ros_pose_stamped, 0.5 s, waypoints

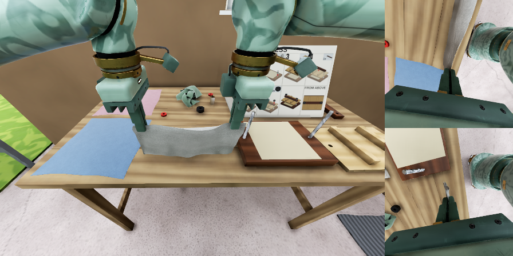R 484 -119 164, 0 0 -100, -100 4 0, 2. L 487 106 163, -1 0 -100, -100 2 1, 2. Base. Head -3 41. Camera 247 -4 360, 75 -4 -66, -5 -100 0
right_pose: {position: {x: 0.4840, y: -0.1189, z: 0.1635}, orientation: {x: 0.694, y: -0.720, z: 0.000, w: 0.002}}
right_gripper: {position: 0.0022}
left_pose: {position: {x: 0.4874, y: 0.1059, z: 0.1626}, orientation: {x: 0.698, y: -0.716, z: -0.003, w: 0.003}}
left_gripper: {position: 0.0023}
base: {forward: 0.0000, left: 0.0000, turn_left: 0.000}
head: {pan: -0.050, tilt: 0.721}

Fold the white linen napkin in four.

right_pose: {position: {x: 0.4402, y: -0.1176, z: 0.1619}, orientation: {x: 0.697, y: -0.717, z: -0.003, w: 0.005}}
right_gripper: {position: 0.0055}
left_pose: {position: {x: 0.4453, y: 0.1104, z: 0.1609}, orientation: {x: 0.698, y: -0.716, z: -0.003, w: 0.003}}
left_gripper: {position: 0.0050}
